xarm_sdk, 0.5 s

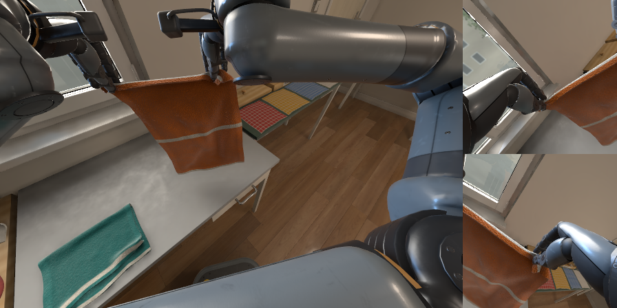R 506 -52 1223, 33 3 -94, 94 9 33, 1, tips 17 38 125, 24 56 126, 6 55 126, -13 48 121. L 485 161 1226, 34 2 -94, -94 -8 -34, 0, tips 14 -38 125, 24 -55 126, 6 -56 126, -13 -48 121. Base. Head -12 50. Camera 126 -16 1373, 63 -13 -77, -21 -98 0
right.set_servo_cartesian([506.2, -52.4, 1223.2, 160.5, 0.0, 95.4])
right.set_gripper_position(10)
right.move_thumb(16.7, 37.9, 124.6)
right.move_index(24.3, 56.3, 125.9)
right.move_middle(5.6, 54.7, 125.7)
right.move_ring(-12.7, 48.2, 121.1)
left.set_servo_cartesian([485.4, 160.5, 1226.3, -160.2, -0.3, -85.1])
left.set_gripper_position(4)
left.move_thumb(14.4, -38.5, 124.8)
left.move_index(24.2, -55.0, 126.2)
left.move_middle(5.6, -55.7, 125.7)
left.move_ring(-12.6, -47.8, 121.2)
base.move(0.0, 0.0, 0.0)
head.move(-12.0, 50.1)

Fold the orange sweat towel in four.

right.set_servo_cartesian([507.0, -54.1, 1222.2, 160.6, 0.1, 95.1])
right.set_gripper_position(0)
right.move_thumb(19.2, 63.2, 114.6)
right.move_index(23.3, 41.4, 120.2)
right.move_middle(5.6, 46.4, 121.5)
right.move_ring(-12.2, 48.4, 121.3)
left.set_servo_cartesian([485.3, 161.8, 1225.6, -160.3, -0.1, -85.1])
left.set_gripper_position(0)
left.move_thumb(19.0, -64.1, 115.2)
left.move_index(23.3, -39.1, 120.1)
left.move_middle(5.6, -46.3, 121.3)
left.move_ring(-13.1, -48.1, 121.1)
base.move(0.1, 0.0, 0.0)
head.move(-11.9, 50.0)
